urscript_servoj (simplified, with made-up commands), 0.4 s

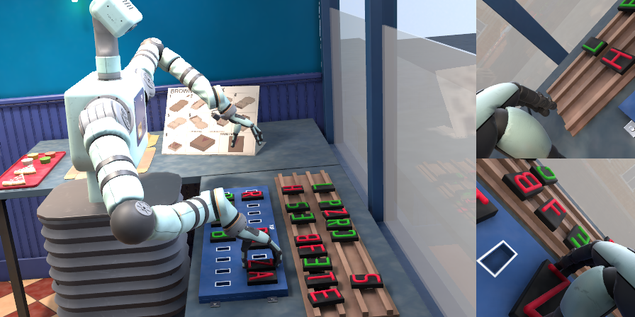R joints 19 62 -51 124 34 -76 94, 377 -247 30, 1 1 -100, 100 -2 1, 67, tips 12 0 105, 18 80 106, 4 81 105. L joints 31 108 -59 126 53 -33 74, 375 421 157, 1 0 -100, -100 0 -1, 81, tips 13 9 104, 18 -87 105, 3 -89 105. Torso joints 309. Base. Camera 349 -1604 743, 0 95 -30, 100 -2 -8
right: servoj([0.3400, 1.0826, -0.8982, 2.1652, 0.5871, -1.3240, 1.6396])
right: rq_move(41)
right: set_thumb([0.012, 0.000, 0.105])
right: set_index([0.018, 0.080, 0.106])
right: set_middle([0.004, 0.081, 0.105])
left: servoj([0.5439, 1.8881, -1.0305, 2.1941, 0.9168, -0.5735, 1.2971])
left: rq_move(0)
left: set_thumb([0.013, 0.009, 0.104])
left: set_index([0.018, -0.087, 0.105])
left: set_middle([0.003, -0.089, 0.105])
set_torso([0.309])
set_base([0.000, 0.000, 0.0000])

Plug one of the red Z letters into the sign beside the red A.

right: servoj([0.3474, 1.0924, -0.9115, 2.1761, 0.5823, -1.3287, 1.6567])
right: rq_move(48)
right: set_thumb([0.012, -0.001, 0.105])
right: set_index([0.018, 0.080, 0.105])
left: servoj([0.5451, 1.8913, -1.0296, 2.1964, 0.9196, -0.5734, 1.2964])
left: set_index([0.018, -0.088, 0.105])
left: set_middle([0.004, -0.089, 0.105])
set_base([0.000, 0.000, 0.0001])
